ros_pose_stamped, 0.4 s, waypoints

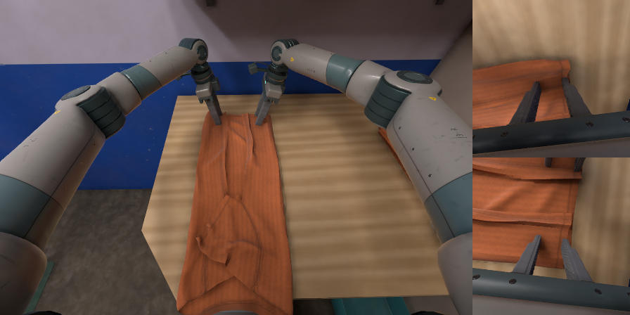R 777 -88 819, 1 23 -97, 100 -1 1, 42. L 780 71 819, 0 -23 -97, 100 0 0, 44. Base. Head 0 50. Camera 134 0 1348, 64 0 -77, 0 -100 0
right_pose: {position: {x: 0.7765, y: -0.0884, z: 0.8192}, orientation: {x: -0.707, y: -0.698, z: -0.083, w: 0.078}}
right_gripper: {position: 0.0424}
left_pose: {position: {x: 0.7796, y: 0.0707, z: 0.8190}, orientation: {x: 0.704, y: 0.701, z: -0.080, w: 0.082}}
left_gripper: {position: 0.0441}
base: {forward: 0.0000, left: 0.0000, turn_left: 0.000}
head: {pan: 0.000, tilt: 0.873}

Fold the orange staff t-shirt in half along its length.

right_pose: {position: {x: 0.7760, y: -0.0872, z: 0.8157}, orientation: {x: -0.707, y: -0.698, z: -0.083, w: 0.078}}
right_gripper: {position: 0.0387}
left_pose: {position: {x: 0.7780, y: 0.0695, z: 0.8140}, orientation: {x: 0.704, y: 0.701, z: -0.080, w: 0.082}}
left_gripper: {position: 0.0391}
base: {forward: 0.0000, left: 0.0000, turn_left: 0.001}
